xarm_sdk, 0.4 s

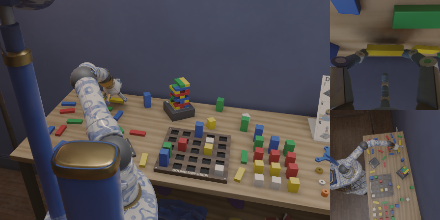R 799 139 50, 63 -12 -77, 53 79 32, 81, tips 0 -50 147, 43 26 147, -39 23 147. Base. Camera -674 -199 915, 84 5 -54, 6 -100 0
arm.set_servo_cartesian([799.0, 138.8, 50.3, 157.5, 34.0, 132.9])
arm.set_gripper_position(484)
arm.move_thumb(0.0, -50.2, 146.7)
arm.move_index(42.6, 26.2, 146.6)
arm.move_middle(-39.1, 22.8, 146.8)
base.move(0.0, 0.0, 0.0)

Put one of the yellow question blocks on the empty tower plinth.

arm.set_servo_cartesian([704.8, 110.1, 64.0, 158.0, 34.0, 119.6])
arm.set_gripper_position(475)
arm.move_thumb(0.0, -48.1, 146.6)
arm.move_index(41.4, 22.8, 146.6)
arm.move_middle(-41.2, 23.9, 146.8)
